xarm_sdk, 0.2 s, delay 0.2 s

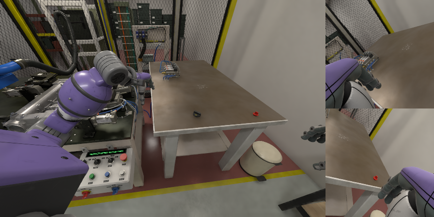R 431 -270 1147, 20 0 -98, 98 0 20, 71, tips 15 4 124, 21 90 125, 4 90 126, -12 90 121. L 464 290 1164, 26 0 -97, -96 -8 -25, 90, tips 15 7 124, 21 -96 127, 5 -101 125, -13 -101 122. Base. Head 26 39. Camera 98 37 1433, 70 34 -63, 43 -90 0
right.set_servo_cartesian([431.4, -270.2, 1147.0, 168.7, 0.0, 90.2])
right.set_gripper_position(630)
right.move_thumb(15.1, 3.9, 124.1)
right.move_index(20.6, 90.3, 125.4)
right.move_middle(3.8, 89.8, 125.7)
right.move_ring(-12.4, 90.3, 121.4)
left.set_servo_cartesian([464.4, 290.4, 1164.4, -165.2, -1.1, -85.5])
left.set_gripper_position(798)
left.move_thumb(15.1, 6.8, 124.4)
left.move_index(20.6, -95.8, 127.1)
left.move_middle(4.5, -100.8, 125.1)
left.move_ring(-12.6, -100.7, 121.8)
base.move(0.0, 0.0, 0.0)
head.move(25.7, 38.9)

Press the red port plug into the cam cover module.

right.set_servo_cartesian([431.5, -269.9, 1147.5, 168.6, 0.0, 90.1])
right.move_thumb(15.0, 3.8, 124.0)
right.move_index(20.6, 90.1, 125.4)
right.move_middle(3.8, 89.7, 125.6)
right.move_ring(-12.4, 90.1, 121.4)
left.set_servo_cartesian([432.1, 269.7, 1148.2, -168.4, 0.1, -89.9])
left.move_thumb(15.3, 7.5, 124.6)
left.move_index(20.9, -101.0, 125.1)
left.move_middle(4.5, -101.2, 125.1)
left.move_ring(-12.7, -101.2, 121.8)
base.move(-0.1, 0.2, 0.0)
